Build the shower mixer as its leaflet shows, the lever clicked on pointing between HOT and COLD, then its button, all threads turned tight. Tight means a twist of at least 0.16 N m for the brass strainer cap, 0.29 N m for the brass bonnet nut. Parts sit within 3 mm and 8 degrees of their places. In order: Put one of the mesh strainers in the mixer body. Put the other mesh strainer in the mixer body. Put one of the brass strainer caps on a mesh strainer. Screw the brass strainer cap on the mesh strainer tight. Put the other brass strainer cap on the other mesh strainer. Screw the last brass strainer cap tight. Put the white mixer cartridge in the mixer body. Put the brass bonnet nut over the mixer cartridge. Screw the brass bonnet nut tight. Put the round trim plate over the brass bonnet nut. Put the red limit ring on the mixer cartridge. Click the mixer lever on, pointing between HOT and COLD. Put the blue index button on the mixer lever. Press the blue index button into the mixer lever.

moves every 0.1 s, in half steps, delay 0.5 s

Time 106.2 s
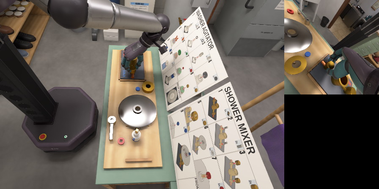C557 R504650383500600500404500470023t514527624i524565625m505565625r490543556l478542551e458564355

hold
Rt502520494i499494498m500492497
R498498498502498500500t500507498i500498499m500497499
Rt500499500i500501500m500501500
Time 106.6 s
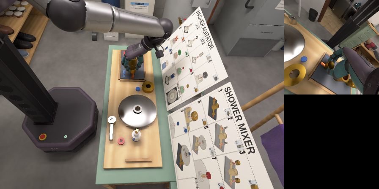C557 R503650383500600499401500488023t514527624i524565625m505565625r490543556l478542551e457565355

R498498498502494500500t500497500i500503500m500503500
R498494500500488498500t500496500i500505500m500505500
R500490500500482498500t500493499i500508500m500509500r500498504l500500503
R500484500500470498500t501494500m501506501r500499503l500499503
R500482500500456500500t501497500r500498506l501498506
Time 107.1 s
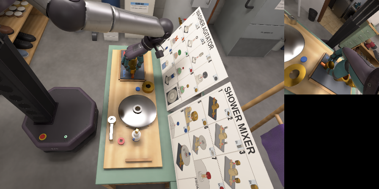C557 R503650383500600499401500488024t514527624i524565625m505565625r490543556l478542551e457565355

R498486500500426500500t501500500
R498490500500396500500i500500501l500500503
R500494500500374500500r500500502l500500502
R498498500500362500500r500500502e509454485
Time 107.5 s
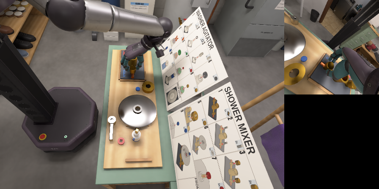C557 R503649383500600500401500483035t514521624i524570625m505571625r490542556l478542552e458564354

R498498500498358500500r500500502
R498498500498356500500r500500502l500500501
R498498500498356500500r500500502e494438460
R496498500498358500500
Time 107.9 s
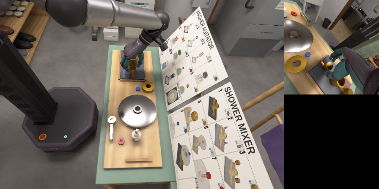C557 R503647383501600500412501453041t515518624i524574625m506574626r490541562l479540557e459561354

R496498502498358500500
R494498503500358500500l501499500e476428446
R494498501500356502500
R494498501500356502500e461428438
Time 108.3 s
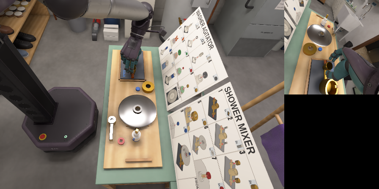C557 R504647383501600500467501406041t515519624i524574626m506574626r490540565l478540559e460553351

R494498501500356500500
R494498501500358500500
R494498501500358500500e454436448
R494498501500356500500
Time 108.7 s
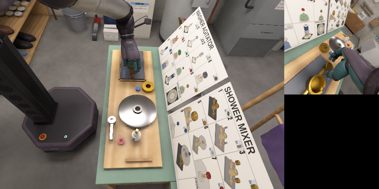C557 R504647383501600500541499409041t515519624i524574626m506574626r490540566l478539559e458542345

R494498499502356500500
R496498496502356500500
R496500496502356500500
R495500494500358500500
